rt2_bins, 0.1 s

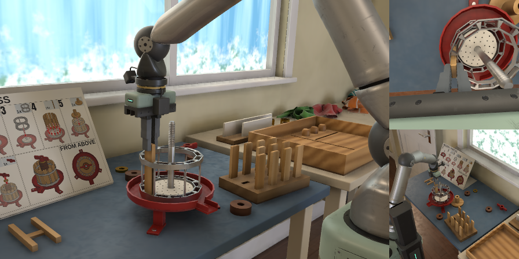R 228 -471 185, 0 -1 -100, -100 -1 0, 9. Base. Camera 787 207 434, -70 -67 -23, -70 71 3

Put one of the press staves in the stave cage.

0 128 128 125 128 128 128 255 128 128 128
